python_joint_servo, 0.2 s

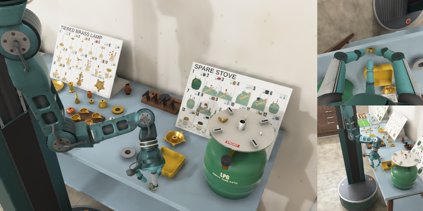R joints -45 1 98 -40 -96 -97, 345 166 53, 0 0 -100, -72 69 0, 27, tips 0 -22 152, 19 11 153, -19 11 153. Torso joints 743. Base. Camera 717 -436 928, -39 69 -61, 87 49 0
arm.servo_j([-0.787, 0.014, 1.718, -0.700, -1.682, -1.694])
arm.gripper.move(0.027)
arm.move_thumb(0.000, -0.022, 0.152)
arm.move_index(0.019, 0.011, 0.153)
arm.move_middle(-0.019, 0.011, 0.153)
torso.move(0.743)
base.move(0.000, 0.000, 0.000)

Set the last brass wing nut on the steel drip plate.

arm.servo_j([-0.788, 0.012, 1.707, -0.699, -1.675, -1.682])
arm.move_middle(-0.018, 0.010, 0.152)
